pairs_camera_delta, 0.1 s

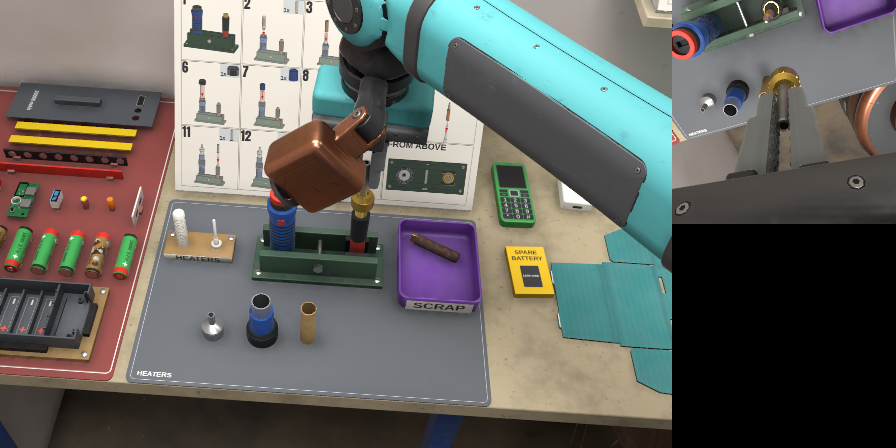R 31 -53 803, -5 63 77, 99 13 -5, 9. Camera 814, 5 -64 -77

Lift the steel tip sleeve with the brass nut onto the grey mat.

position x=-5 y=+59 z=+17 rotation rx=-0.5 ry=+5.0 rz=+6.3 grip=-9
